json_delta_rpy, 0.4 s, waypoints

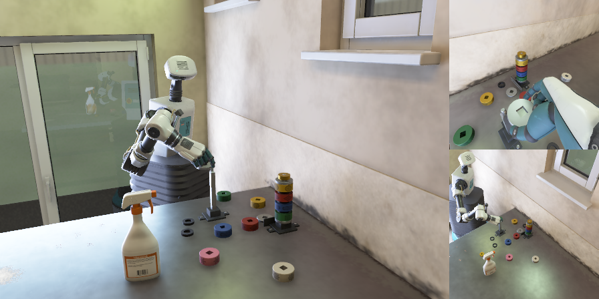R 565 -411 236, -2 57 -82, 100 4 1, 39, tips 16 9 124, 14 82 126, 6 45 64, -10 43 56, -22 42 52. Base. Camera 1416 -1449 665, -57 78 -27, 81 58 -3

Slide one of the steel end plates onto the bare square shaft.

{"arm": {"position": {"x": -2.4, "y": 45.5, "z": -6.0}, "rotation": {"roll": 0.0, "pitch": 0.0, "yaw": 0.5}, "grip": 0.26, "thumb": {"thumb_x": 0.9, "thumb_y": 9.0, "thumb_z": -0.2}, "index": {"index_x": 1.5, "index_y": -9.1, "index_z": -1.1}, "middle": {"middle_x": 0.0, "middle_y": 0.0, "middle_z": -0.1}, "ring": {"ring_x": -0.3, "ring_y": -0.5, "ring_z": 0.4}, "little": {"little_x": 0.7, "little_y": -0.9, "little_z": 0.8}}, "base": {"forward": 0.1, "left": -0.1, "turn_left": 0.0}}
